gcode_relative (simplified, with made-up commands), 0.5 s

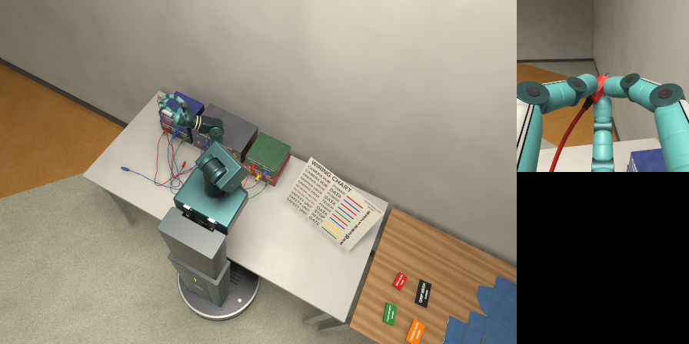R 313 426 1330, 15 98 9, 88 -9 -47, 10, tips 0 -15 152, 9 5 150, -13 8 152. Base. Camera -345 -269 2449, 44 16 -88, 47 -88 8

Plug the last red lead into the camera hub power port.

G91 G1 X-44.5 Y0.0 Z-58.2 A-3.1 B5.4 C2.0 S0.0
